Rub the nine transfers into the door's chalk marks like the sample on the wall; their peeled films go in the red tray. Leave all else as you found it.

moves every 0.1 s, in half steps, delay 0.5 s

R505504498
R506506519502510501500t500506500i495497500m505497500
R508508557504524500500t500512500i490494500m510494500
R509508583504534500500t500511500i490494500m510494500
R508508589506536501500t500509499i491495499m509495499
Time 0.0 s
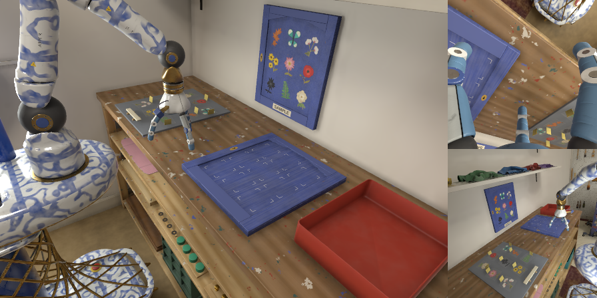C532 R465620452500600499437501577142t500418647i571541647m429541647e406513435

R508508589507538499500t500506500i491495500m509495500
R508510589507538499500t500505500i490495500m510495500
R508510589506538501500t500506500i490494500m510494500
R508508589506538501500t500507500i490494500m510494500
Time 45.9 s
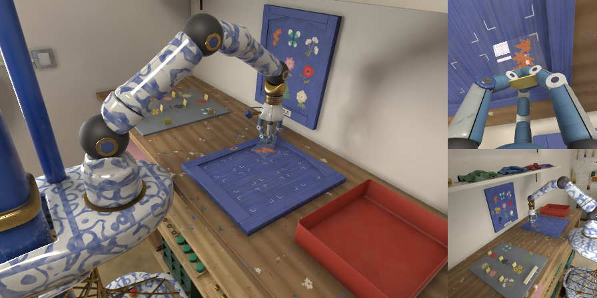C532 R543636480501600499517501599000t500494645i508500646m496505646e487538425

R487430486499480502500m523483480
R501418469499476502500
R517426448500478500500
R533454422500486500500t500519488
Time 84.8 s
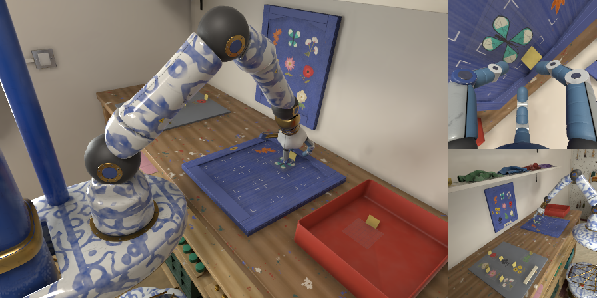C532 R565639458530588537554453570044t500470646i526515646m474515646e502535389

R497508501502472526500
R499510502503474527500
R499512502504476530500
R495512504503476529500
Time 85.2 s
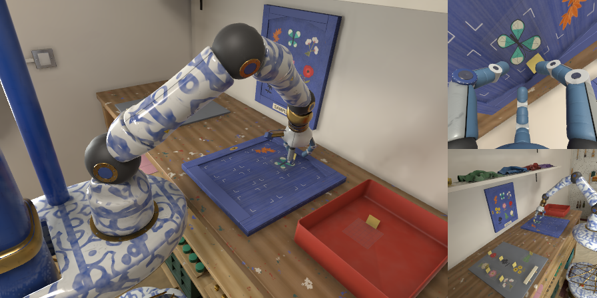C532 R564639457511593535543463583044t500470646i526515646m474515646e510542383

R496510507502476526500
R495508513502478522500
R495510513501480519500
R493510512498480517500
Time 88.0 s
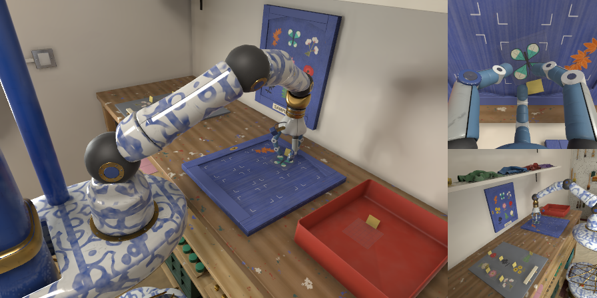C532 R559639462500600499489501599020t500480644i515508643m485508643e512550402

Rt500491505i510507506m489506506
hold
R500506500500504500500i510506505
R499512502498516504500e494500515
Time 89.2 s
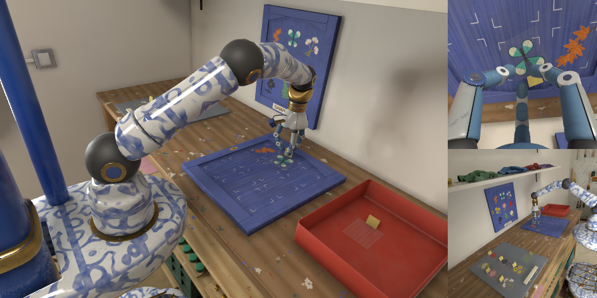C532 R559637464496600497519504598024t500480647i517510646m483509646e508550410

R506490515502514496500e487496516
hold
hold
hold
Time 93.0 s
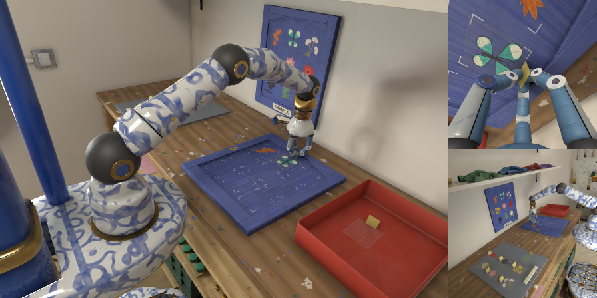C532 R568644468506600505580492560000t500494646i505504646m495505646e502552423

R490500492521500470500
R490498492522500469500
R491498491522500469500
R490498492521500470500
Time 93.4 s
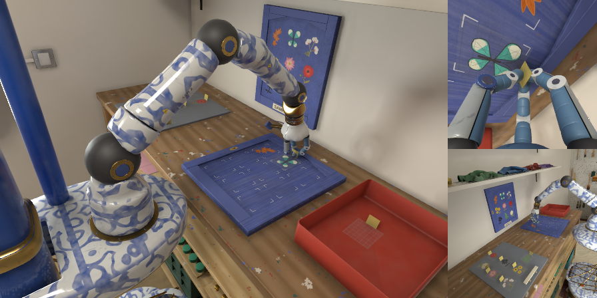C532 R567643467529593522575464555000t500494645i505505646m495506646e495540417

R490500492520500472500
R496504495514500483500
hold
R502506501
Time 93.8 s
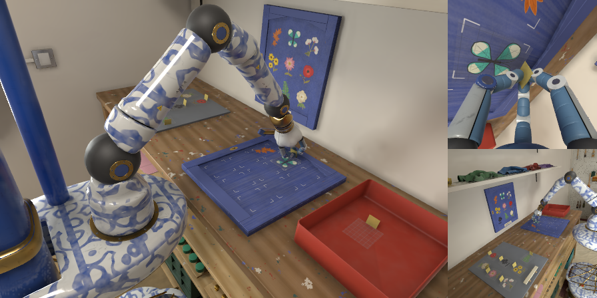C532 R566642466546582534566443549000t500494645i505506646m495506646e492533412

hold
hold
Rt500516490i479485482m521485482
Rt500507495i490491491m510491491
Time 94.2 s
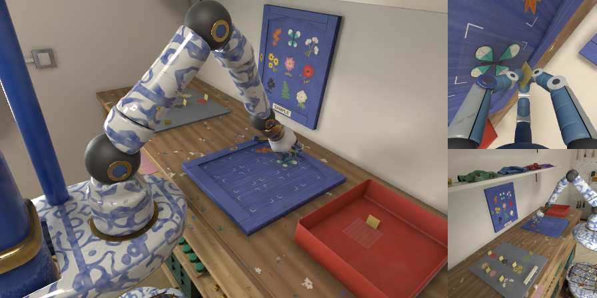C532 R565641465556572542558430542000t500494645i505506646m495506646e492532409

Rt500495500i502499498m497498498
Rt500491502i507502501m493501501
Rt500491502
Rt500493502i506501502m494501502
Rt500494502m496500501
Ri503500500m497499500
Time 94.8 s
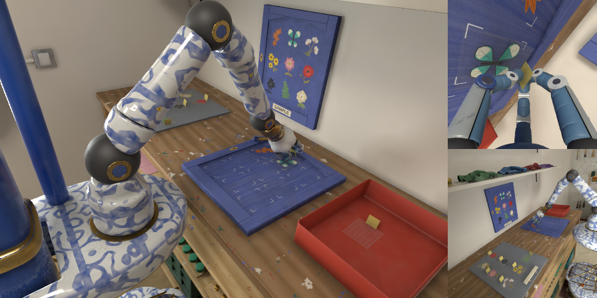C532 R565641466556572542558430542000t500493645i506506646m494506645e492532409

hold
hold
Rt500498501i500499499
R501502498t500491501i506502499m495503499
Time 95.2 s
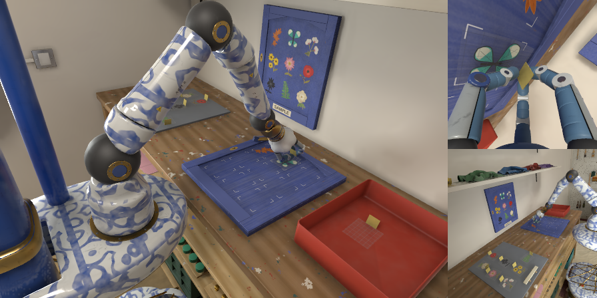C532 R565641466556572541558431543014t500485646i513508647m487508647e492533409

R504498497t500484500i512505499m489506499
R504496493497500501500t500479499i516508498m487508499
R502496488494498506500t500482499i514507499m492505500
R501496485492492511500t500487499i504503500
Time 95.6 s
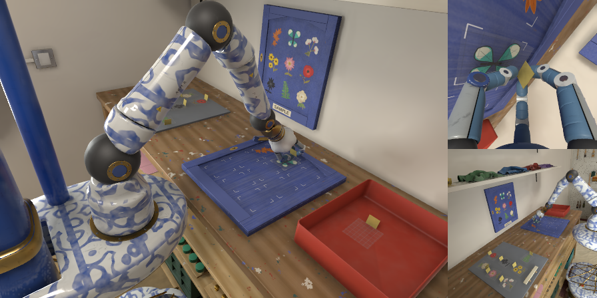C532 R565641466556572541558431543017t500484647i514509647m485508647e492533409

R502496483490484515500t500495500i498500500m503499499
R502496483488480514500t500515497i480489494m519490493
R502496483488478514500t500531489i467481482m533482480
R501496487486476513500t500537483i462479473m536479472
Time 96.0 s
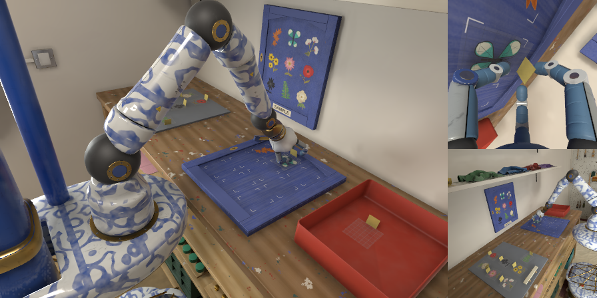C532 R565640464553575540560434545050t500466645i530516645m474514646e492532408

R501496489485472515500t500492505i513508507m484509507
R500496491485470515500t500481510i519514512
R501496489483472514500
R499498493488472514500
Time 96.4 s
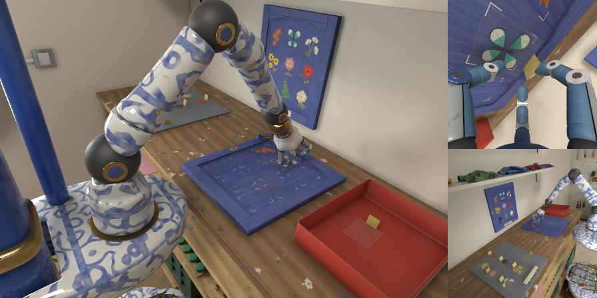C532 R565640460541582539559443557017t500478642i513507640m490506640e496531399

R496504498493470517500
R497506496498470520500
R496506498500470521500
R497506501501472523500
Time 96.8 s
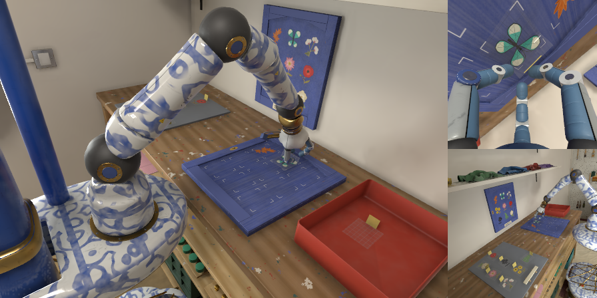C532 R565638458523591535550458576040t500471647i524514647m476514646e501534392

R499508502503474527500
R499512502504474530500
R496512503504474530500
R494510506502476526500
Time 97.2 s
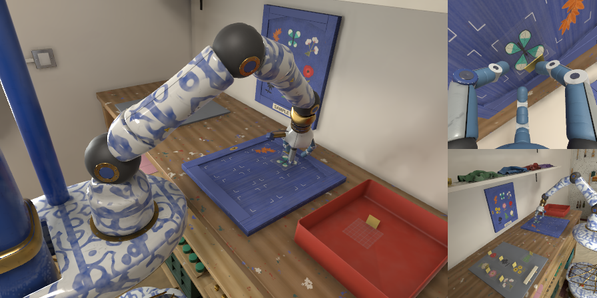C532 R563639457505593536539465585043t500470647i525515647m474515647e509541386

R495510509501478523500
R495510513500478521500
R495510513501480519500
R492508514495478509500
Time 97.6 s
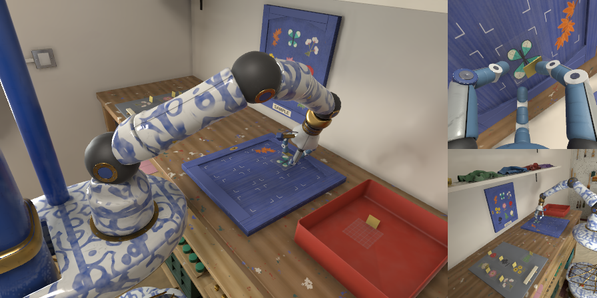C532 R562641458476590536528470591043t500470647i525515647m474515647e517554386

R490506515488476493500
R490504515484478480500
R495504509485484473500
R498506504486488472500
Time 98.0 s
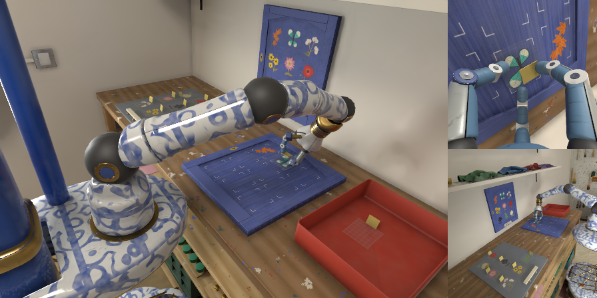C532 R560642460460586532519473594043t500470647i525515647m474515647e522567393

R496506503486490472500
R495506504487492470500
R496506503487492470500
R495508502487494470500
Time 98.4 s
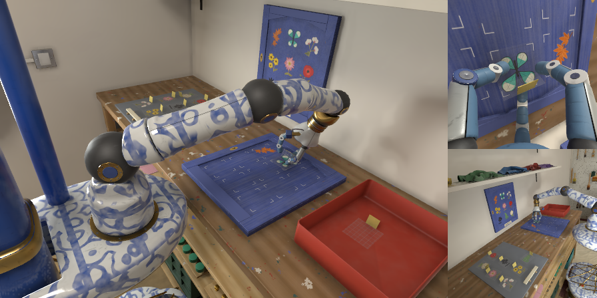C532 R559643462467593517501483598044t500470647i525515647m474515647e520566400

R495508502487494470500
R495506502490496476500
hold
hold
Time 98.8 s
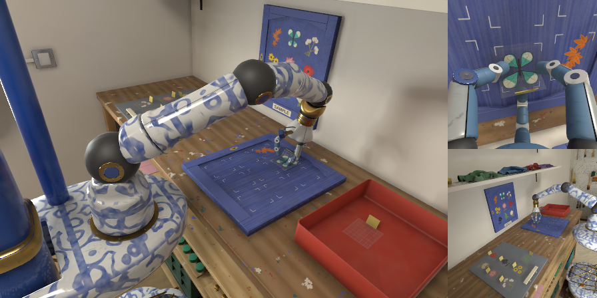C532 R559644462485599507493491599044t500470647i525515647m474515647e515556403

R500502500
hold
hold
R503504499500502500500t500503500i497498500m503499500
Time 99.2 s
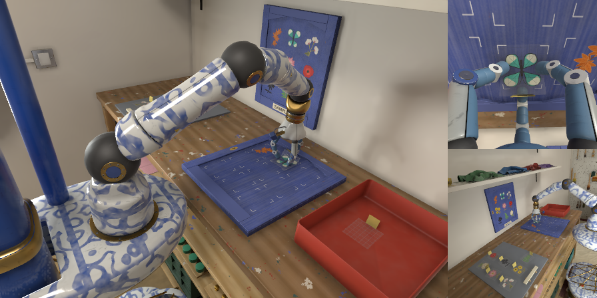C532 R559645462500600500489500599044t500470647i525515647m474515647e510550406

R503506499500504500500t500505500i495497500m505497500
R504506502500504500500t500505500
R504504505500504500500t500505500i495497500m505497500
R504502505500504500500t500505500i495497500m505497500
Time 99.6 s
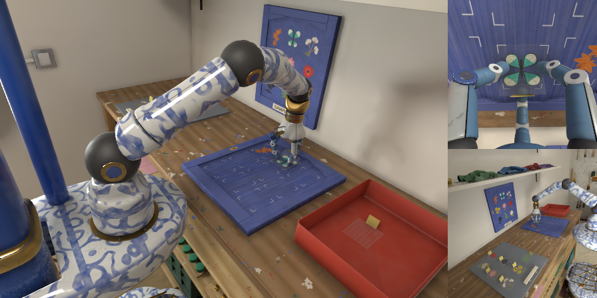C532 R559645462500600500489500599044t500470647i525515647m474515647e510550406

R504502505500504500500t500505500i495497500m505497500
R504502505500504500500t500505500i495497500m505497500
R507502504500506500500t500505500i495497500m505497500
R507502504500506500500t500505500i495497500m505497500
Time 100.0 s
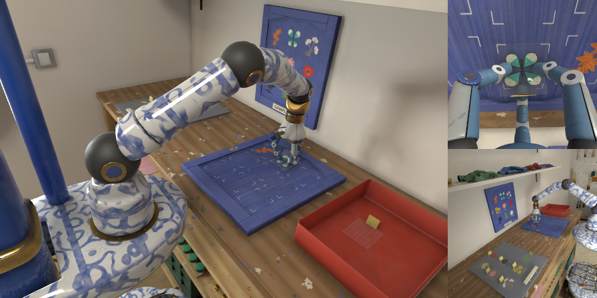C532 R560645463500600500492500600033t500476647i521512647m479512647e510551407

R505502503500504500500t500505500i495497500m505497500
R503502504t500505500i495497500m505497500
R504502502t500505500i495497499m505497499
R504502502t500505500i494497499m506497499
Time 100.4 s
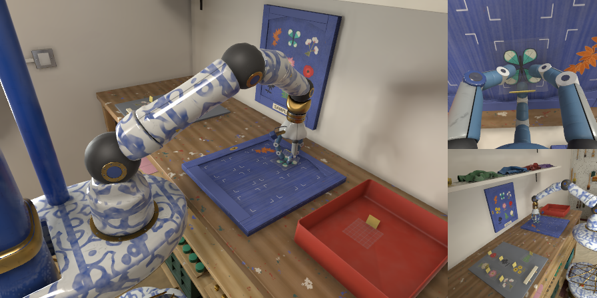C532 R561645463500600500495500600020t500482647i515509647m484509647e511552408

R504504502t500505500i493497499m505497500
Rm501500500
Rt500507496i487497493m510494493
Rt500512492i482492487m518489486
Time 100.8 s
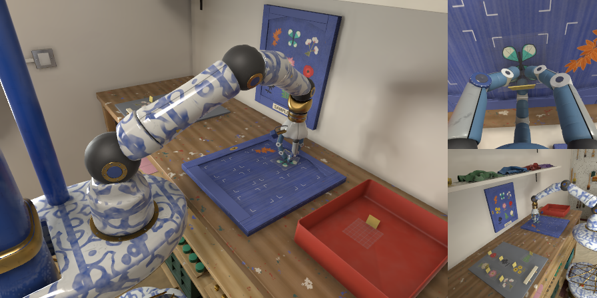C532 R562645464500600500497500600007t500489647i511504648m490505647e511553408

Rt500513491i481491485m520488485
Rt500513493i481491487
hold
hold
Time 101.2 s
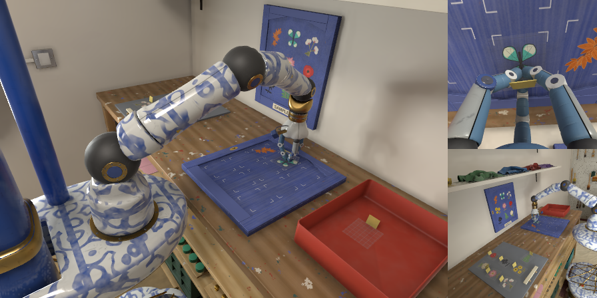C532 R562645464500600500497500600001t500492647i507502648m492505647e511553409

R496502498
R495502497499502502500
R498502499493502508500i481492487
R503506504487500516500
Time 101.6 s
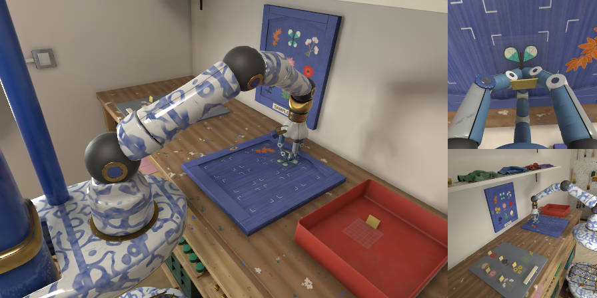C532 R562645464500600500497500600000t500493645i507502646m493505646e511553409

R506508506483498523500
R507510504479500525500t500513492i479491486m520487485
R504512502482500520500t500515491i477489484m522486484
R502514501489500512500t500517489i475488481m523485482
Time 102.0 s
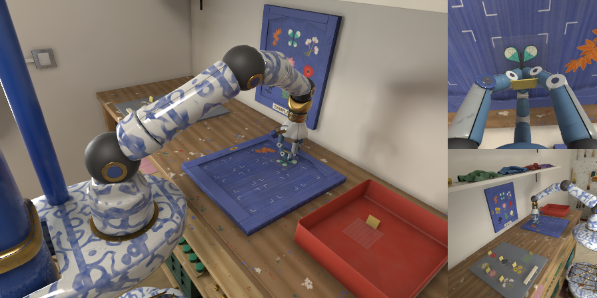C532 R561645464496600497498503600000t500494645i507502646m493505646e511554409

R499514497494500506500t500518489i474487480m524485481
R499514497
hold
hold
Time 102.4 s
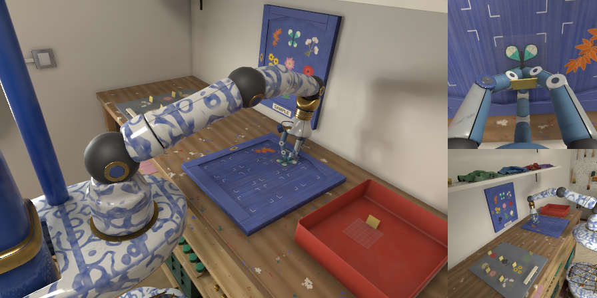C532 R562645465482597486497514599000t500494645i507502646m494505645e514571419

Rm524484481
hold
Rm524485481
hold
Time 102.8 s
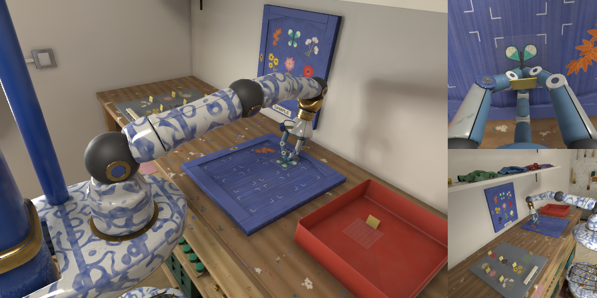C532 R562646465480597484496515599000t500494645i507502646m494505645e514576422

hold
R500510500500492500500
R500510500500484500500
R500510500500480500500
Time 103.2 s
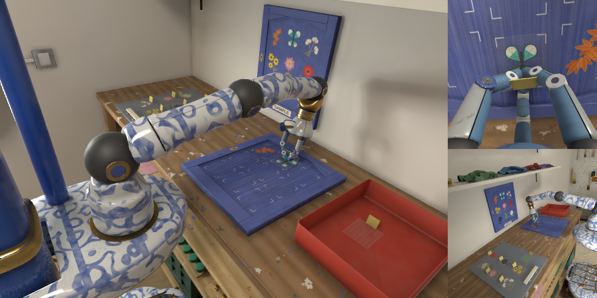C532 R562645465480597484496516599000t500494645i507501646m494505645e514576422

R500510500498480499500
R500510500498482499500
R500510500500484500500m524484481
R499510497500490500500
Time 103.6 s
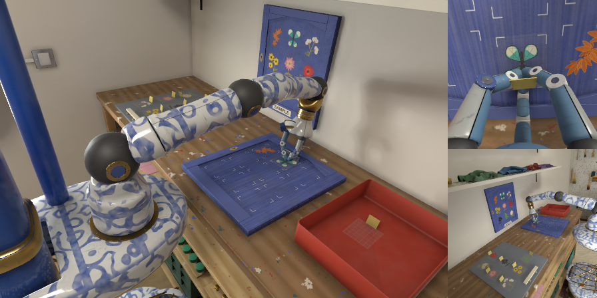C532 R562645465481597483489515598000t500494645i507501646m494505645e514576422

hold
hold
R500508500t500516490i476489482m521486483
Rt500518489i474488480m524484481
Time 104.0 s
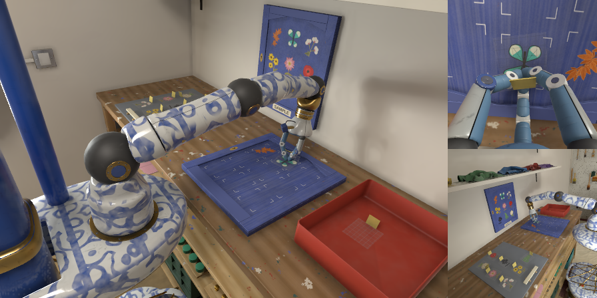C532 R562645465483597481479515597000t500494645i507501646m494505645e513576423

hold
R500502500
R498500499
R498494499
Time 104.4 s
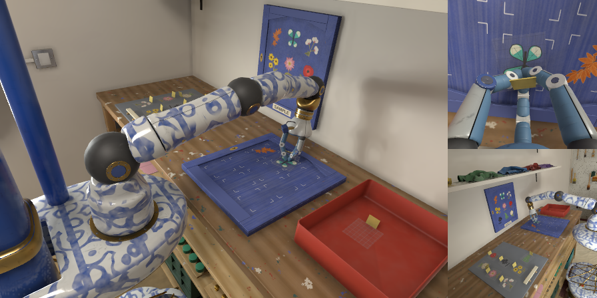C532 R562646464483597480477515596000t500494645i507501646m494505645e513575422

R497488496501502498500t500516490i477489483m521486483
R497484496506506494500t500512493i481492487m517488487
R494482494511510488500
R490482492515514485500
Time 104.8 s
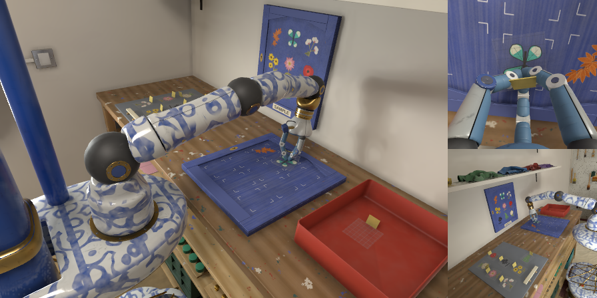C532 R562645464483597480477516596000t500494645i507501646m494505646e513575422

R488482493517518482500t500514491i479490485m520487485
R489482494520520481500t500516490i476489483m522485482
R490484492519518483500t500518488i474488480m524484480
R493490492510512490500
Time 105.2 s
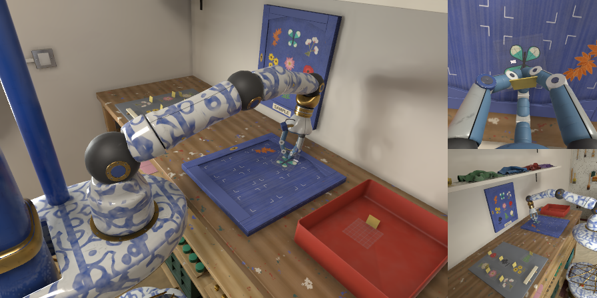C532 R561642464487598485482513597000t500494645i507501646m494505646e513566418

Rt500516491i477489484m522486483
R500502500t500512493i481492487m517488487
hold
R498500499i481492488
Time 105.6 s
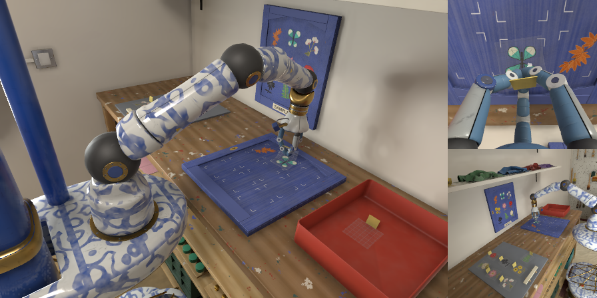C532 R560639463498600498495502600000t500494645i507501646m494505646e509549408

R493494496m518488487
R489486492
R486482488
R483482486e487476477
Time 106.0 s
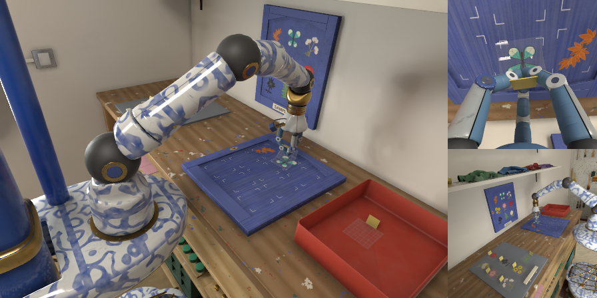C532 R559638462500600500498500600000t500494645i507501646m494505646e508547407

R481484485e487474477
R481478485
R486446488500502500500
R494418485
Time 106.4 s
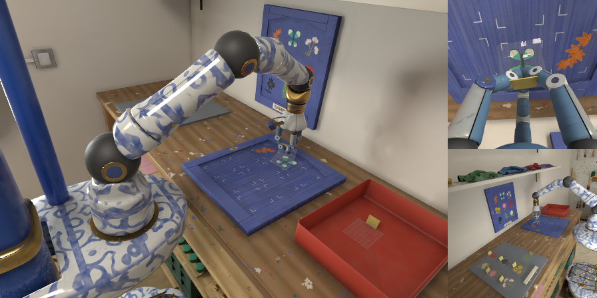C532 R557635461500600500498500600000t500494645i507501646m494505646e506544405

R509416462500502500500t500513492i480491486m519487485
R525438434t500515491i477490484m521486483
R538468409499502502500t500517490i475488482m524485481
R544492399t500516490i477489483m522486482
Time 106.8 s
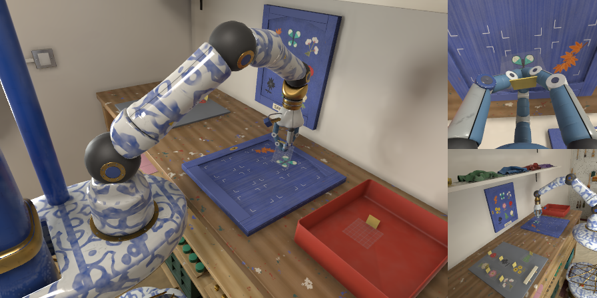C532 R554626458500600500498500600000t500494645i507501646m494505646e503538401

R546504395t500512494i481492488m518488487
R546504395500500500500t500512493
R546504395
R547504393
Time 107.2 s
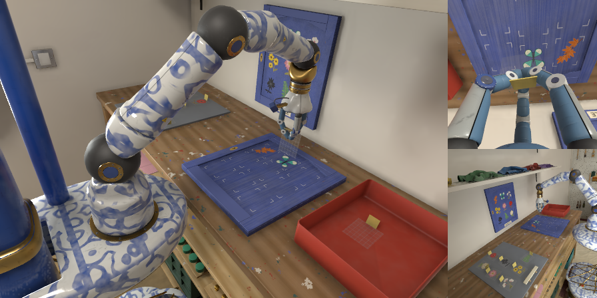C532 R559614443500600500500500600000t500494645i507501646m495505646e499532394

R547506393
R546504395
R546504395
R546504395499502497500m518488486
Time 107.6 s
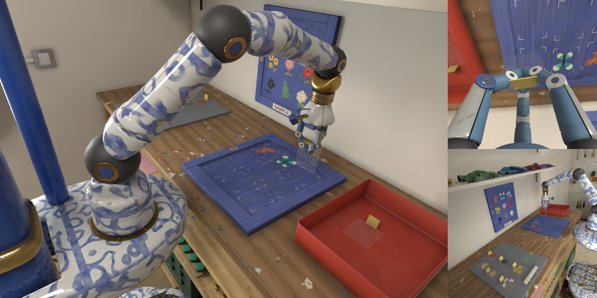C532 R568615424500600500500500600000t500493645i507501646m494505646e500532384

R546504395
R543504400e519528460
R528504436
Rt500513492i480491487m519487485
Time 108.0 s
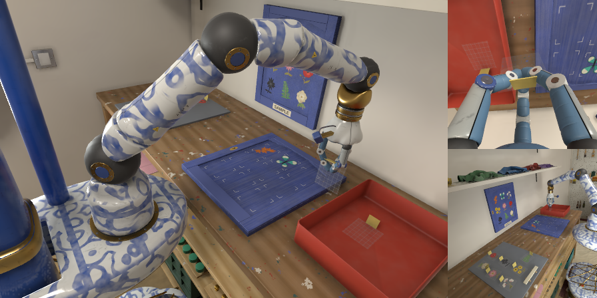C532 R577615402499600500500500600000t500493645i507501646m494505646e503535375

Rt500512493i481492488m518488486
hold
R500502500
hold
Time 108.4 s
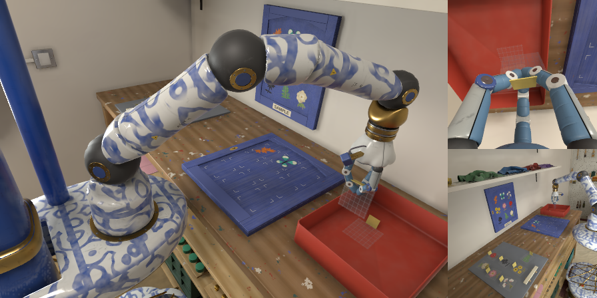C532 R585616383500600501500499600000t500493645i507501646m494505646e507540367

B500496500
B501486500
B501474501
B502465502
